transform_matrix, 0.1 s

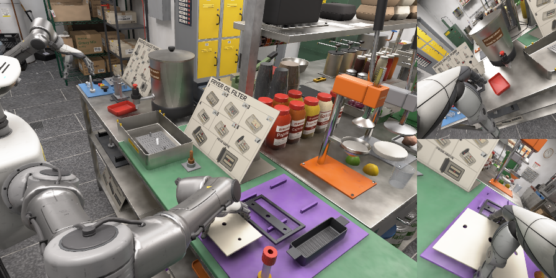R 456 -455 31, 6 8 -99, 98 -18 4, 104, tips 8 -18 129, 25 119 132, 6 117 134, -11 119 128. L 464 489 233, 0 0 -100, -100 0 0, 104, tips 9 10 133, 25 -112 135, 7 -113 135, -11 -113 131. Base. Camera -10 -840 676, 61 60 -51, 72 -69 4
right matrix: 0.179 0.982 0.061 0.456 0.980 -0.184 0.082 -0.455 0.092 0.045 -0.995 0.031; gripper: 0.104; thumb: 0.008 -0.018 0.129; index: 0.025 0.119 0.132; middle: 0.006 0.117 0.134; ring: -0.011 0.119 0.128
left matrix: 0.000 -1.000 -0.003 0.464 -1.000 0.000 0.000 0.489 0.000 0.003 -1.000 0.233; gripper: 0.104; thumb: 0.009 0.010 0.133; index: 0.025 -0.112 0.135; middle: 0.007 -0.113 0.135; ring: -0.011 -0.113 0.131
base: 0.000 0.000 0.000

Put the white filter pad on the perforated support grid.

right matrix: 0.179 0.982 0.062 0.474 0.980 -0.184 0.082 -0.439 0.092 0.046 -0.995 0.062; thumb: 0.007 -0.007 0.132; index: 0.024 0.107 0.136; middle: 0.006 0.110 0.135; ring: -0.011 0.116 0.129
left matrix: 0.000 -1.000 -0.002 0.464 -1.000 0.000 -0.002 0.489 0.002 0.002 -1.000 0.233
